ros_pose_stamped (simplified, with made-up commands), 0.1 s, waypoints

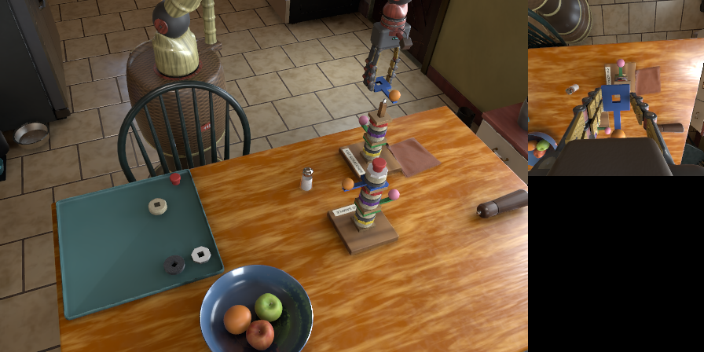R 715 309 334, 0 -1 -100, 33 94 0, 55. Base. Camera 1381 -679 1130, -53 43 -73, 63 78 1
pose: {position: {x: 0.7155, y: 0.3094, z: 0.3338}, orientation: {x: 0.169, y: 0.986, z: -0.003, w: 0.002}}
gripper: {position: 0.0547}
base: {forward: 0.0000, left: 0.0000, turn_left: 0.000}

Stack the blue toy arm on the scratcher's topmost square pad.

pose: {position: {x: 0.7226, y: 0.3140, z: 0.3254}, orientation: {x: 0.170, y: 0.985, z: -0.005, w: 0.003}}
gripper: {position: 0.0457}
base: {forward: 0.0005, left: -0.0006, turn_left: 0.000}
